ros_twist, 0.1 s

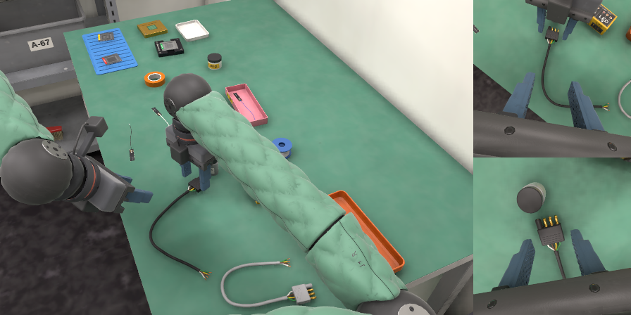R 588 -365 853, -1 0 -100, -52 -86 0, 48. L 446 -302 956, 59 -30 -75, -45 -89 0, 44. Camera -12 -586 1530, 70 15 -70, 21 -98 0

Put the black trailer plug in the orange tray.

right_twist: {linear: {x: -0.003, y: -0.001, z: -0.059}, angular: {x: 0.00, y: 0.00, z: 0.00}}
right_gripper: {position: 0.048}
left_twist: {linear: {x: 0.000, y: 0.000, z: 0.000}, angular: {x: 0.00, y: 0.00, z: 0.00}}
left_gripper: {position: 0.044}
